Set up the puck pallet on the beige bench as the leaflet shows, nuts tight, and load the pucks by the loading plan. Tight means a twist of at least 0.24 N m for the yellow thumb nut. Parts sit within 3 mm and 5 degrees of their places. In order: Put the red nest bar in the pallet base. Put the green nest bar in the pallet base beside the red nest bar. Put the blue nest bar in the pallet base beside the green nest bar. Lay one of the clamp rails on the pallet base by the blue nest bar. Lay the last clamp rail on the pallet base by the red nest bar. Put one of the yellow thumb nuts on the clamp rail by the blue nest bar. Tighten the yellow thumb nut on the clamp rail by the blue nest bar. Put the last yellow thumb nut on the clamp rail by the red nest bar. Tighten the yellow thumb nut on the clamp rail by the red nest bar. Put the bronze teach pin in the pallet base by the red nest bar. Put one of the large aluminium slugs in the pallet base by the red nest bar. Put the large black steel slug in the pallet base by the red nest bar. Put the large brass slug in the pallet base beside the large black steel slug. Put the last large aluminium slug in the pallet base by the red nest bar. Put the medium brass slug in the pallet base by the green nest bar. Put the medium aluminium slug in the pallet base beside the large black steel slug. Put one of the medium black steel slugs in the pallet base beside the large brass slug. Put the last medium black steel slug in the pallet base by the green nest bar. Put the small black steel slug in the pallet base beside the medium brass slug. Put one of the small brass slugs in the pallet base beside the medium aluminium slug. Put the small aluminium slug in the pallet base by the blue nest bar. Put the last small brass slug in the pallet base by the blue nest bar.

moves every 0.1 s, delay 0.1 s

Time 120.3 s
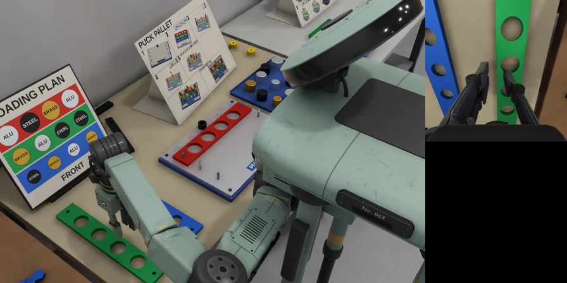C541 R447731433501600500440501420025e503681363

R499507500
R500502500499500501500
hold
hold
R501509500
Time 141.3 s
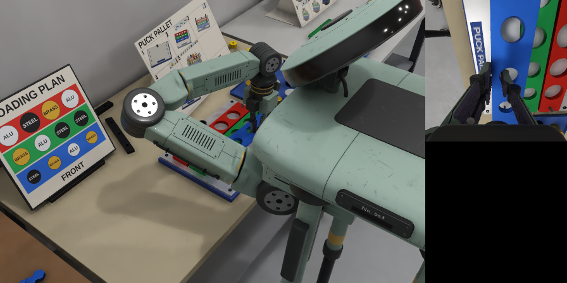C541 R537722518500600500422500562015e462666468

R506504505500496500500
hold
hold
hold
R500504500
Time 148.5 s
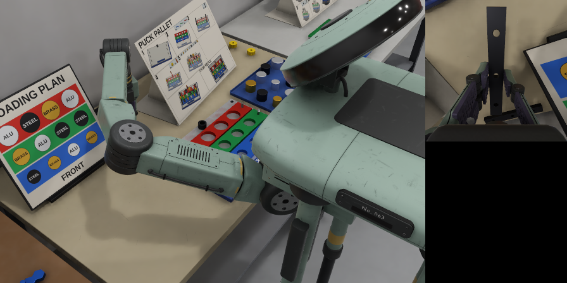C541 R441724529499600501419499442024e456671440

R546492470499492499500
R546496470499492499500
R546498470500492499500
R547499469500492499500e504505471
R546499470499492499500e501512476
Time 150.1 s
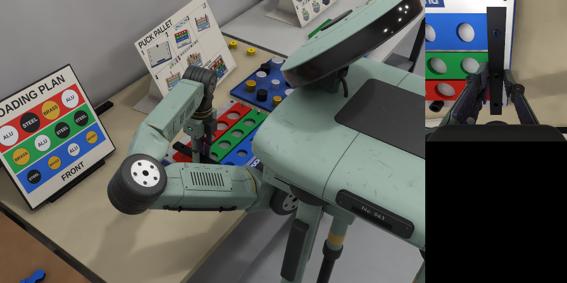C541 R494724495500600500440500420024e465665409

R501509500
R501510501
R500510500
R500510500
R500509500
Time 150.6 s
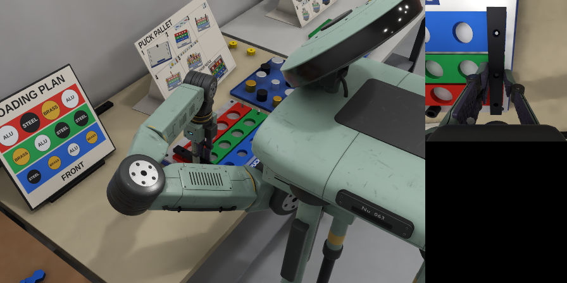C541 R494730495500600500440500420024e464667409

R500505500
hold
hold
R500502500500500500511
hold
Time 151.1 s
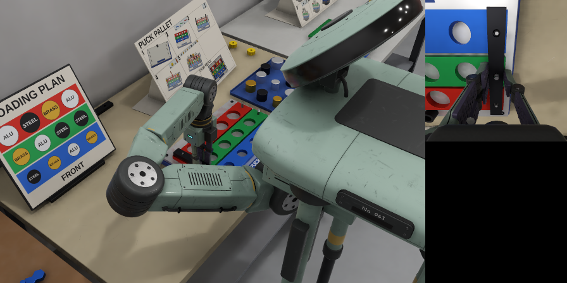C541 R494731495500600500440500420025e464668409

hold
hold
hold
hold
R499495500
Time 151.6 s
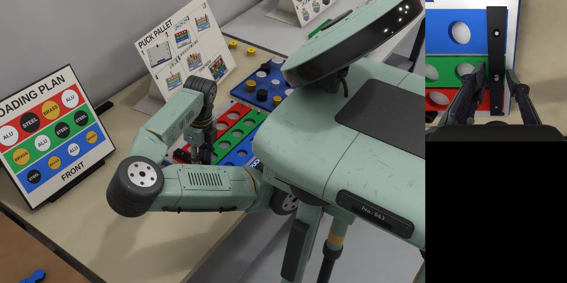C541 R494732495500600500440500420035e464668409

R498486502500502500500
R489483508500507500500
R475487519500515500500
R464493527500521500500e487515522
R459498532500525500500
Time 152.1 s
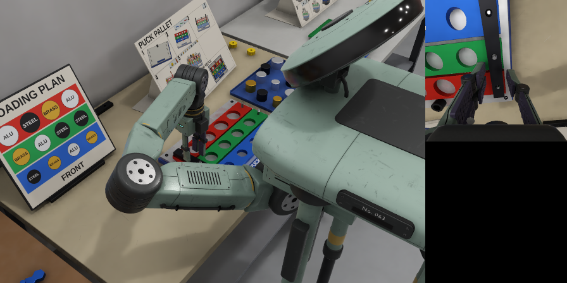C541 R484725502500600500425500434035e461670415

R458500533500526500465
R457500533500526501500
R456500533500527502500
R456500533500527503500
R457501533500526505500
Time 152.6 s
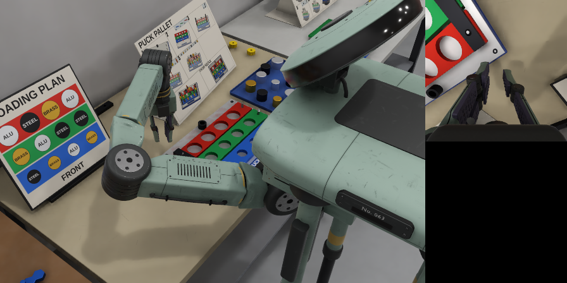C541 R459725521499600499402499481010e455677431

R457500533500527507500
R456500534501527508500
R456500534502527508500
R455500534502527508500
R456500534503527508500
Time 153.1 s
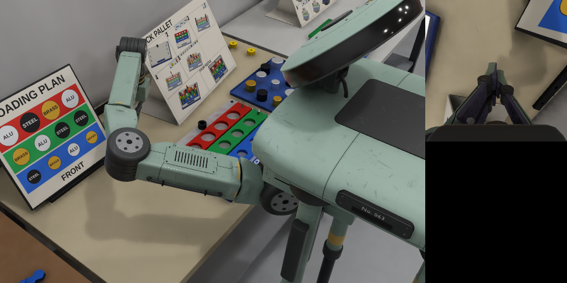C541 R437725537488599503404488526000e454679447

R456500534504527508500
R455500535504526508500
R455500535505519508500
R456501534505509508500
R459504531504503506500
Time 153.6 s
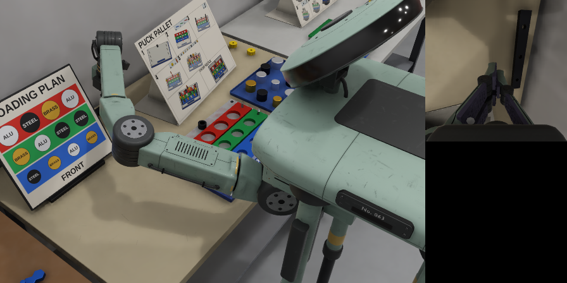C541 R413725555480597515422475557000e456682462

R462508530504501505500
R471513522
R483517513
R493514505501499502500
R497507502
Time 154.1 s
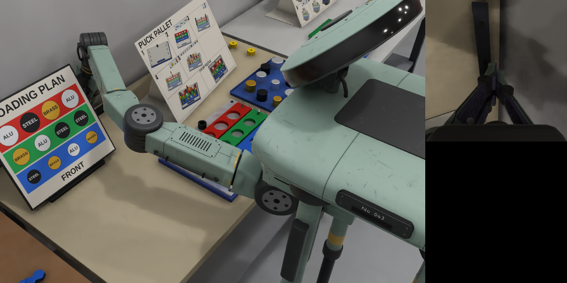C541 R401732565476595518424470557000e459686475

hold
hold
R501506499
R501512498
R500513498
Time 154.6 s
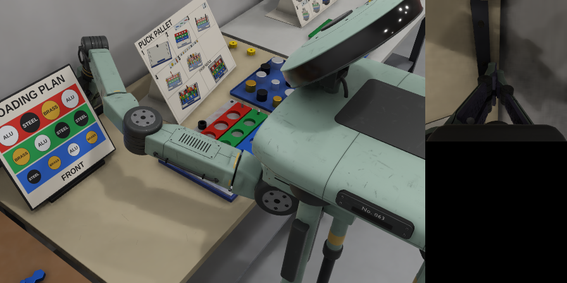C541 R401735564475595518424469557000e458687474

R500510499
R500507500
R500505500
R501503500
R502502499499500499500
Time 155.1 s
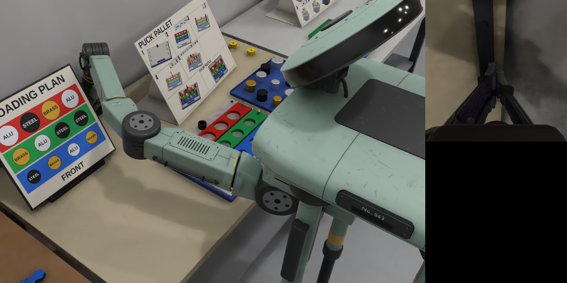C541 R401738564475595519424469557000e458689473

R505501498499500498500
R509501497498500497500
R512501495497500497500
R513501495497500496500
R513502494497500495500
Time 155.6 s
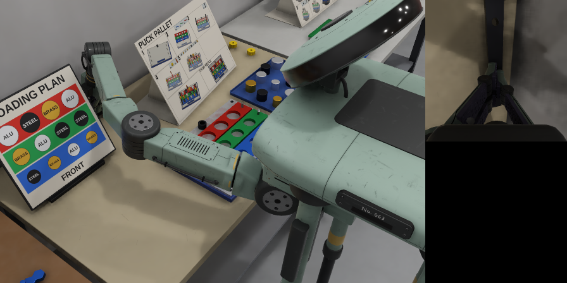C541 R406738562481597514422476558000e458689472

R512502495497500495500
R512500495497500496500
R511499496497500497500
R508500496498500497500
R505500497499500498500
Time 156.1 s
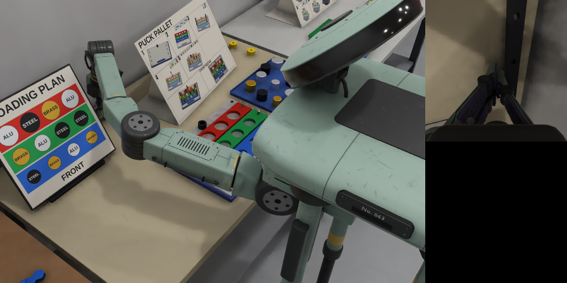C541 R412739560487599510421483559000e458688472

R503498498499500499500
R501494500499500499538
R500489501497500496500
R499486499495500494500
R501488493494501492500
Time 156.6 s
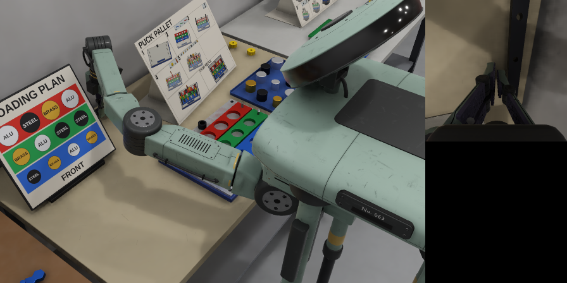C541 R412734559493600505420492560014e460686477

R503492487494500492500
R502496489496500495500
hold
hold
hold
